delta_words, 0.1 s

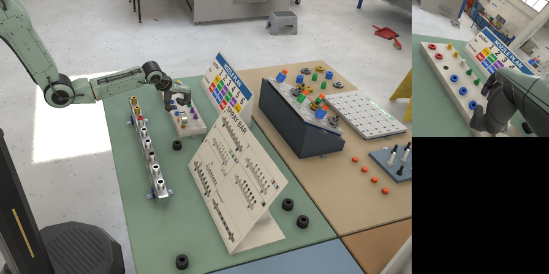R -95 911 1382, 3 100 3, 76 -4 65, 18, tips 23 31 128, 23 82 130, 8 52 90, -14 49 80. Base. Camera 977, 2 61 79, 100 -3 0

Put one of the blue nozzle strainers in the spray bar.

R down 9 close 1t500500500m500500500r500500500 B500500500
